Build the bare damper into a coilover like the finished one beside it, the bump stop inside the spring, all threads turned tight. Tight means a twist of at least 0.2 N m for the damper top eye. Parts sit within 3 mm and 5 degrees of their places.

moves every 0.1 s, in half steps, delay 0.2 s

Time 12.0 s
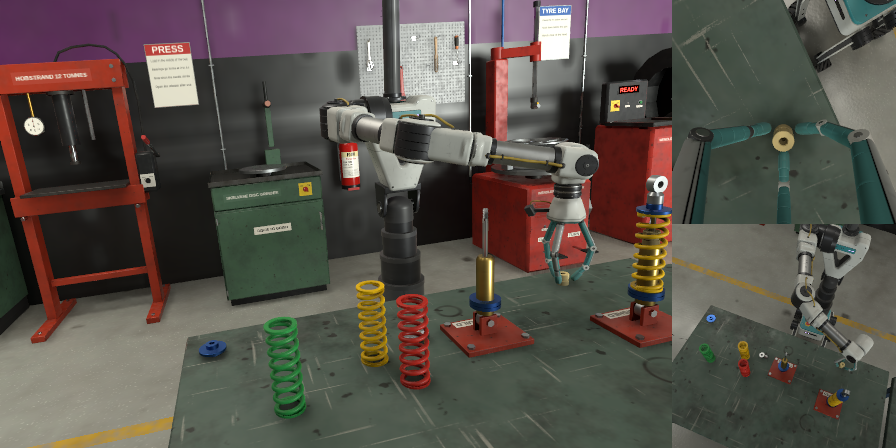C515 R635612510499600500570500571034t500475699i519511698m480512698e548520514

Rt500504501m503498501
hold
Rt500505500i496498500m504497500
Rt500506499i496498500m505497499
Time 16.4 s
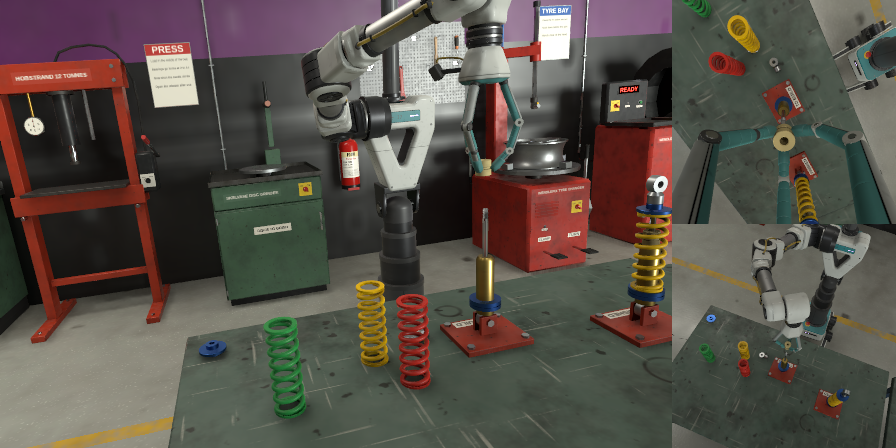C515 R567530453500600500570500571021t500483699i515509699m485508699e499480506

hold
hold
R503496504
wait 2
R504526501
R506552501
R506576501
R504574499
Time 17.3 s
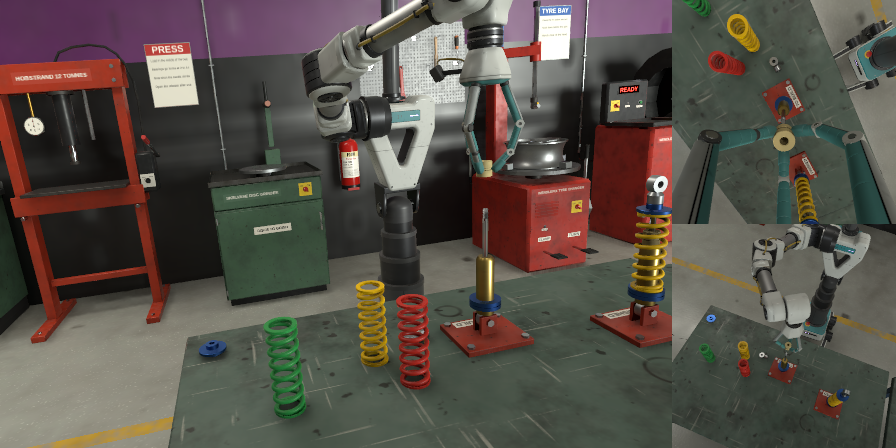C515 R567532453500600500570500571021t500483699i515509699m485508699e499481506

R502560502
R501546504
R501546504
R501554504
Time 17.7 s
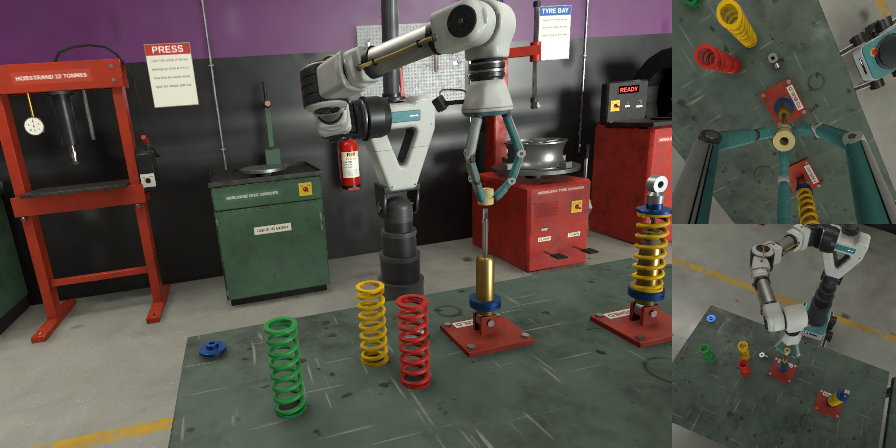C515 R568543453500600500570500571021t500483699i515509699m485508699e497487504

R502566502
R500574502
R502576502
R501572504i489494496m510492496
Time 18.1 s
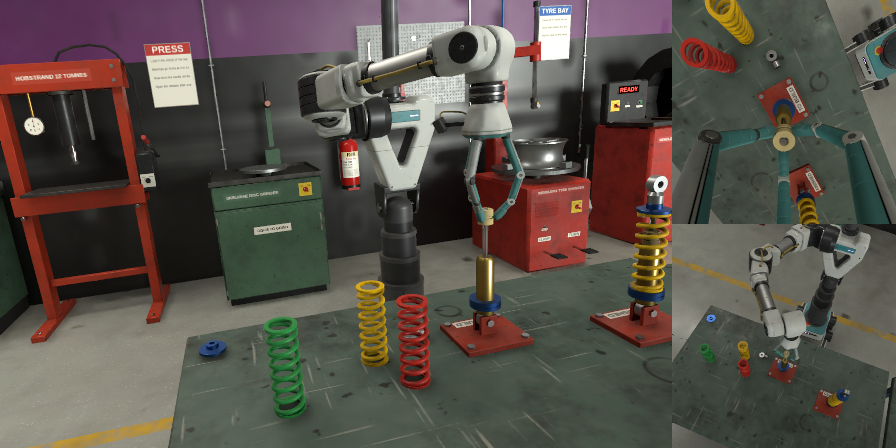C515 R568554453500600500570500571021t500483699i515509699m485508699e495492503

R503558504
R501540504t500507498i492495497m508494497
R501522504t500502499i498498499m503499499
Rt500499500i501500500m500501500
